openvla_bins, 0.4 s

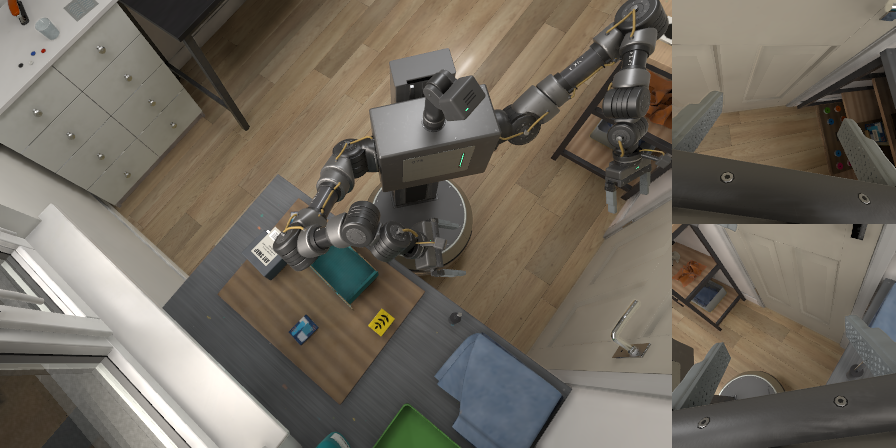R 302 64 1070, 87 11 48, 5 95 -31, 110. L 829 -70 1210, 33 83 46, -87 45 -18, 110. Base. Camera 1478, -14 -31 -94

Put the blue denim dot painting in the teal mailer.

128 128 128 128 128 128 255 128 128 128 128 128 128 255 139 127 80
